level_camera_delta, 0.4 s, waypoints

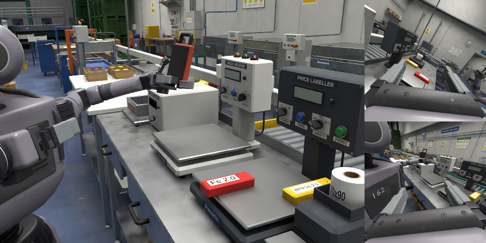R -240 184 535, 20 7 98, 95 -28 -17, 94. L -14 217 1160, 63 -9 -77, -75 -32 -58, 94. Camera 543, -1 30 95, 100 3 0

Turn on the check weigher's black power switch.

R500500500 L534526549477456497500
